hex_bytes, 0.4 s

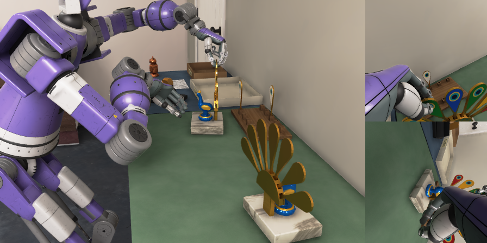R -22 442 1216, 68 64 -36, 34 16 93, 4, tips 15 37 124, 21 56 125, 4 56 125, -12 57 122. L 118 322 1417, 4 93 -36, -100 4 0, 0, tips 15 -40 124, 24 -53 125, 6 -54 125, -10 -43 56. Base. Camera 1371, -1 36 93, 100 2 0

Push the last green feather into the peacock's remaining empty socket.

800800800800800800F3C8008008008008008008008008008008008007FD7FE85F800800800FEF800800800800800800800800800800800800800800800
